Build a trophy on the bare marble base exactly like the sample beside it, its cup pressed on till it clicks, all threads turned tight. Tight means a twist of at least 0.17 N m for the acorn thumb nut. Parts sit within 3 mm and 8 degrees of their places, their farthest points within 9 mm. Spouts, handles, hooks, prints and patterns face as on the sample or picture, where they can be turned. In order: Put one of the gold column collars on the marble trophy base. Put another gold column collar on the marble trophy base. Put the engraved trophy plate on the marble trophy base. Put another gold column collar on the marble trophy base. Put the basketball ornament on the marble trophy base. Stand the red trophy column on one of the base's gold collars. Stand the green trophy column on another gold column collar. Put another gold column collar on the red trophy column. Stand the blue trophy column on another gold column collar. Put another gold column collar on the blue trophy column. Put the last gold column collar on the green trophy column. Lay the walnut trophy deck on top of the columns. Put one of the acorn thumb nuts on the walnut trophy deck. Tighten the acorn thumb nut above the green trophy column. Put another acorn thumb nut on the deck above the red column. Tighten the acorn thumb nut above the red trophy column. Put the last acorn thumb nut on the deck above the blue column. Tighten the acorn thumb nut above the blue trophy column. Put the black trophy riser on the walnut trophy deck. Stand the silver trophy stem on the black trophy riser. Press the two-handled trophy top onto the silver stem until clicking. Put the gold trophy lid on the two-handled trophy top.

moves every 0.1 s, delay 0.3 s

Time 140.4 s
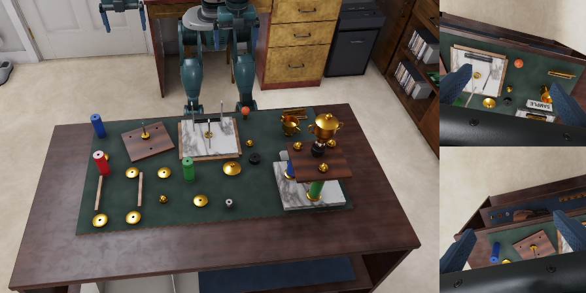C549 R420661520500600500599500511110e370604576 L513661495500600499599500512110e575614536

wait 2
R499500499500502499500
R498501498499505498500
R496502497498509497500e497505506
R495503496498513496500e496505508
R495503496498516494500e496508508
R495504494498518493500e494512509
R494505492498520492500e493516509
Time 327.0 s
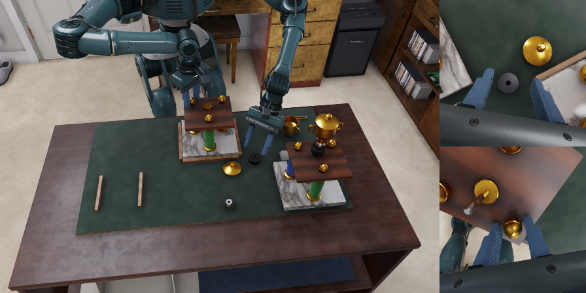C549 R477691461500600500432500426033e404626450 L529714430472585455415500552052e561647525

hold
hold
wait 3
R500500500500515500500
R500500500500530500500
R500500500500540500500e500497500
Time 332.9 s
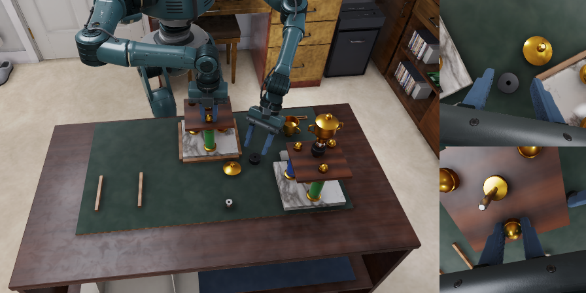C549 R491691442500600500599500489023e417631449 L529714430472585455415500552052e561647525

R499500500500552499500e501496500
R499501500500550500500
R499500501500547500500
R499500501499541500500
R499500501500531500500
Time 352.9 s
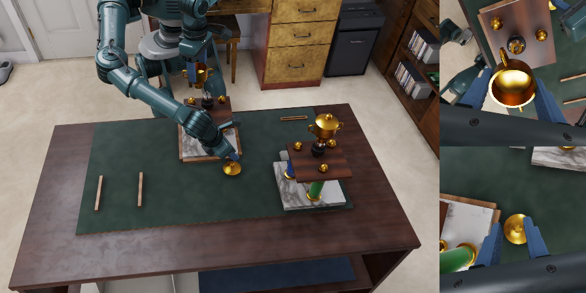C549 R510710423547585525548500412030e425647450 L484661458500600500459500409056e529599517

L517503492
L512506494
L506507496
L501508499
L499507500
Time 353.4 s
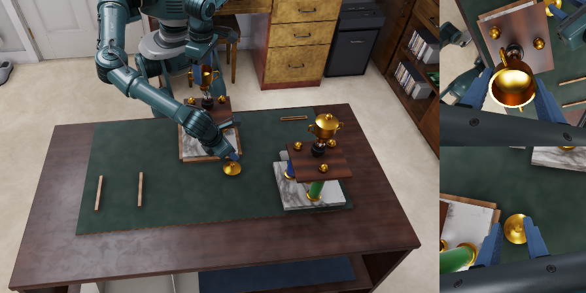C549 R510710423547585525548500412030e425647450 L489661456499600500459500409056e531601517

L500507500
L500504500
hold
hold
L500505500
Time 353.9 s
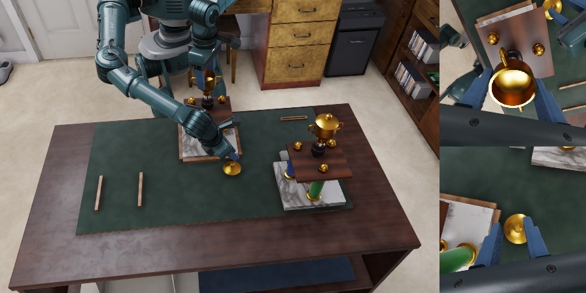C549 R510710423547585525548500412030e425647450 L490665455500600500459500409056e532603517

L500509499500500499500
L500512499
L501516499
L501520498
L501522498
hold
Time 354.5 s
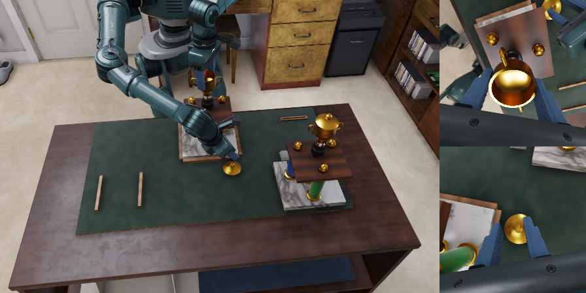C549 R510710423547585525548500412030e425647450 L490665455500600499459499409056e532603517

L501523498
hold
hold
R501507497 L501516498
R502514496 L501509499
R502522496 L501503499
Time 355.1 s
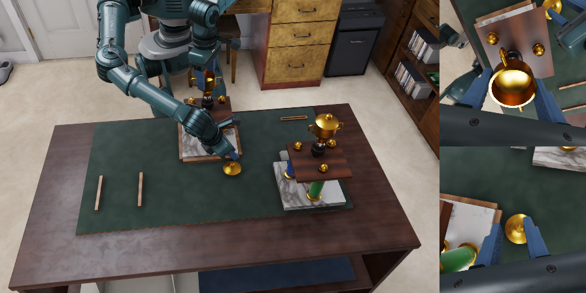C549 R510710423547585525548500412030e425647450 L490666455499600499459499409056e532603516

R501524497 L500498500
R501521499 L500497500
R501514500
R500507500
hold
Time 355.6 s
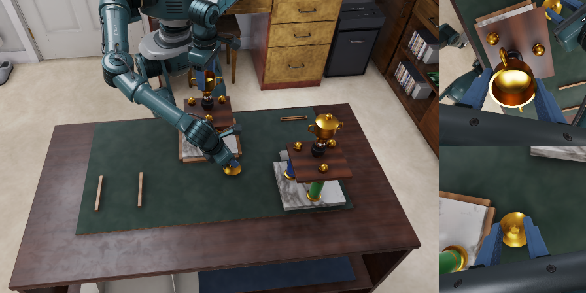C549 R511718422546585525548500412030e428652451 L490666455499600500459499409056e532603517

hold
R500500500500500500477
hold
hold
hold
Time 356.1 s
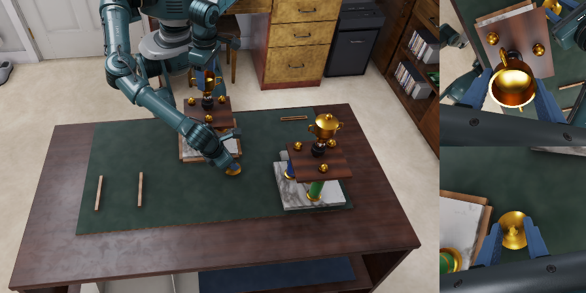C549 R511722422547585525547500412028e429654452 L490666455499600500459499409056e532603517

hold
hold
R500500501500500500494 L501498500500500499510
R500498501 L501498500500500499509
R499489500 L500489500
R500478499 L501480501
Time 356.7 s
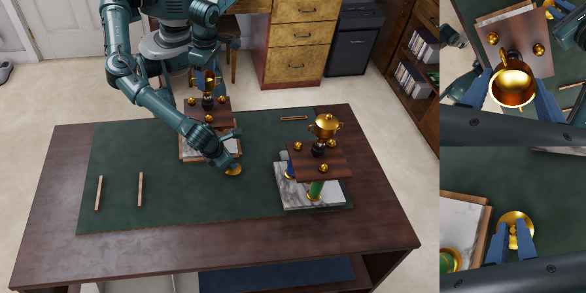C549 R511722422547585525547500412012e429654452 L490665455499600500459500409056e532603517

R500461499 L511476503e504487508
R500447499 L525480506e516487512
R500440500 L541491509e531491515
R500439500 L553502512e541496518
R500439501 L557511513e543501520
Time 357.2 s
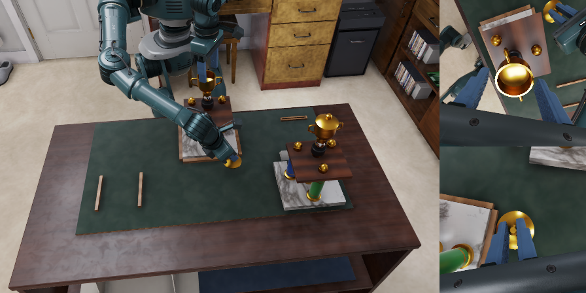C549 R511709422547585525547500412012e427649451 L493657456500600499459500409065e532599519

R499440502 L555516512e539505519
R495439506500501500500 L550519511e534507517
R491441513 L543521510501500500500
R484447521e476472503 L529520507
R478454529 L516518504
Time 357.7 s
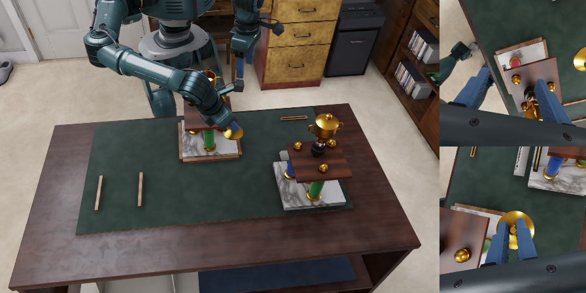C549 R511679422547585525548500412012e423632449 L519659462500600499459499409065e552597529

R471464537 L506511501
R467474542
R468484542 L500500500
R471491539
R480502528
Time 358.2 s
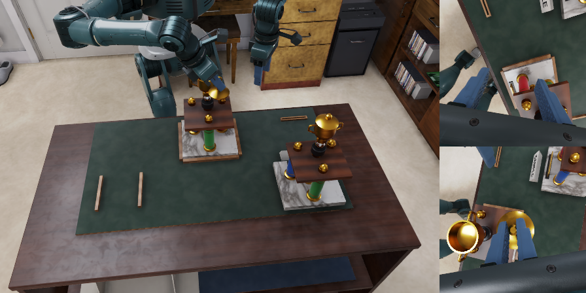C549 R499651438547585524547499412012e408619450 L532669466500600500459500409065e561602534

R489509516
R496509506
R499504501
hold
R500500500
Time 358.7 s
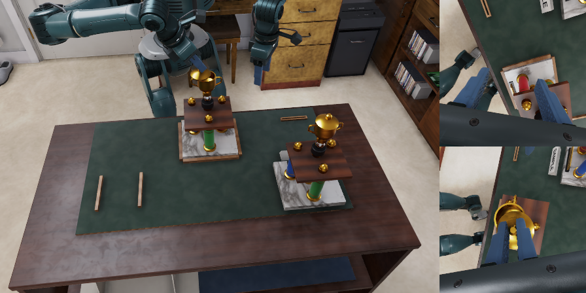C549 R487649452546585525547500412012e391619454 L532668466500600500459500409065e561602534

R501500501e499497501
R507502506e505496499
R513504510e507496498
R511508509e505500498
R505509505
R501509502
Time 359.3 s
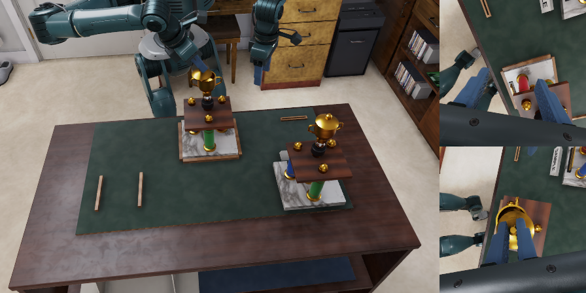C549 R489651454546585525547500412012e391619454 L532668466500600500459500409065e561601534

R500507500
R500505500
R500505500500500500500
hold
hold
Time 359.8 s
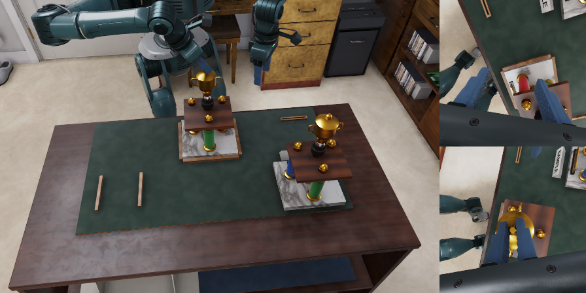C549 R491654456547585525547500412012e393619453 L532668466500600500459500409065e561601533

R500503500500500500511
R500500499 L502500500500500500505
R500497499 L510500500
R498494499 L521500501
R490497493 L534500503
R480503483500500501500 L541500503
R468511473 L536500502
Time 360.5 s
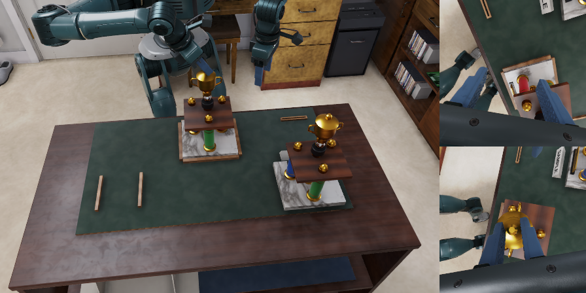C549 R491654456547585525547500412023e393619453 L534668466500600500459500409070e562602534

R459516466499500501500 L524500501
R454519462499500501500 L512500501
R454520462500500502540e480509509
R456520464500500502540e484507508
R460518467499500501540e487506507
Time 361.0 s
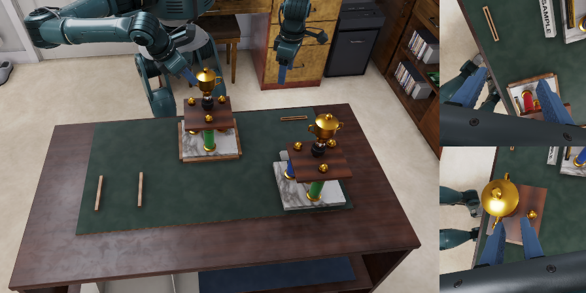C549 R478657445546585524547500412023e384623456 L551669467500600500459500409070e568604540

R468515474499500501534
R479509482
R490504492
hold
R500500500
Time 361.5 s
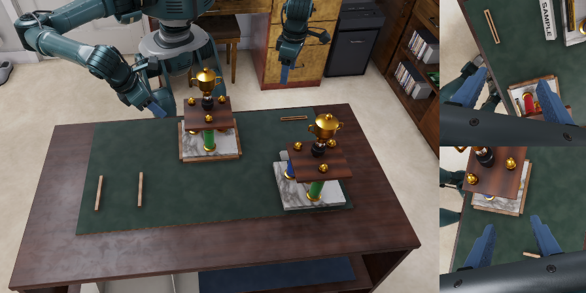C549 R457666426545586524547500412054e375628460 L552669468500600500459500409070e569604540

hold
hold
hold
hold
hold
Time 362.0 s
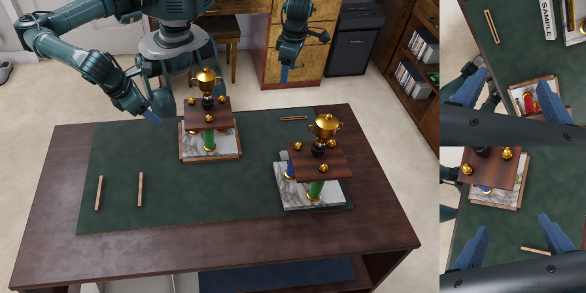C549 R454668424544586523547500412070e375628460 L552668468500600500459500409070e569604540

hold
hold
hold
hold
hold
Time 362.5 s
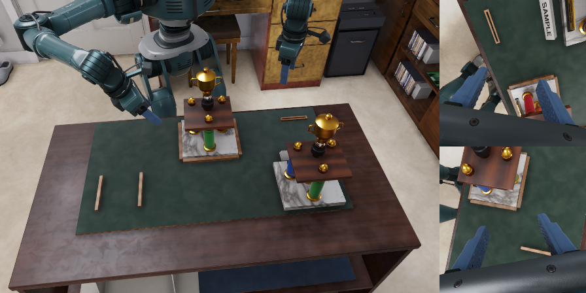C549 R454667424544587523547500412070e375628460 L552668468500600500459500409070e569604540

done
